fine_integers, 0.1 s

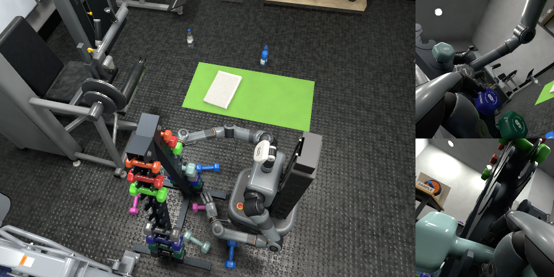R 564 140 626, -22 80 -56, 8 59 81, 19, tips 8 24 123, 25 59 123, 6 61 123, -14 43 56. L 352 187 356, 53 -57 -63, -41 47 -78, 96, tips 17 13 122, 29 -106 123, 6 -107 125, -18 -107 121. Base. Camera 69 760 2234, 21 -47 -86, -94 -35 -4
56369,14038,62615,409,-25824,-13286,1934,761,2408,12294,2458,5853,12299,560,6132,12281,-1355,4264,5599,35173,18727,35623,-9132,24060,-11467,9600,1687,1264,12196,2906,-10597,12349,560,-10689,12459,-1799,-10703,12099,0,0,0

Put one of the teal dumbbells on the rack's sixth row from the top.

56345,13913,62257,373,-25743,-13088,458,1922,5744,11216,2431,5160,12032,560,5359,11840,-1339,4233,5614,35119,18712,35727,-9113,24043,-11468,9600,1683,1261,12197,2905,-10594,12350,560,-10686,12460,-1800,-10705,12098,-4,0,-4
